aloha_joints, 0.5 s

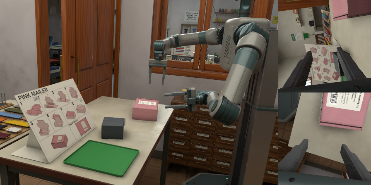R joints 78 47 -90 119 78 -86 -15, 515 -223 192, 1 0 -100, 100 -4 1, 80. L joints 28 38 -99 131 -59 -94 1, 459 131 160, 99 -5 -15, -15 1 -99, 60. Torso joints 813. Base. Camera 566 1473 535, 4 -97 -24, -100 -5 6
[0.486, 0.668, -1.723, 2.291, -1.033, -1.645, 0.015, 0.47, 1.359, 0.828, -1.578, 2.084, 1.355, -1.493, -0.262, 0.63, 0.813, 0.000, 0.000, 0.000]

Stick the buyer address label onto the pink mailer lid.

[0.487, 0.708, -1.719, 2.310, -1.033, -1.631, 0.028, 0.47, 1.372, 0.908, -1.566, 2.110, 1.381, -1.501, -0.319, 0.63, 0.813, 0.000, 0.000, 0.000]
